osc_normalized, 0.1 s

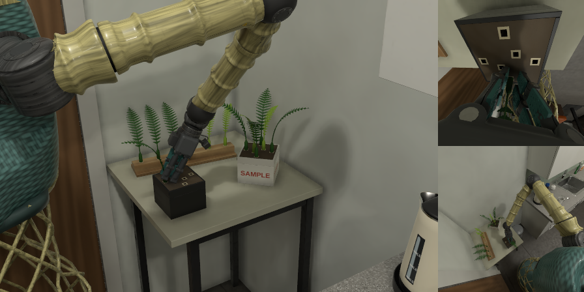R 516 -107 128, -36 29 -89, -64 -77 0, 20. Base. Camera -433 -1130 893, 68 59 -44, 64 -76 -3

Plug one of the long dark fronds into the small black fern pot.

[0.000, 0.000, 0.000, 0.000, -0.001, -0.004, 0.62, 0.000, 0.000, 0.000]
